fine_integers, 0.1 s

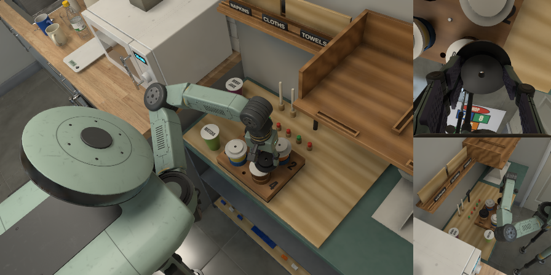R 537 -57 192, 5 -1 -100, 35 -94 2, 53. Base. Camera 153 -484 1128, 27 55 -79, 72 -66 -21
53748,-5736,19184,30765,5499,785,5326,0,0,0

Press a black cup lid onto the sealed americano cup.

52663,-3485,19684,30885,5522,34,4303,-1,2,0
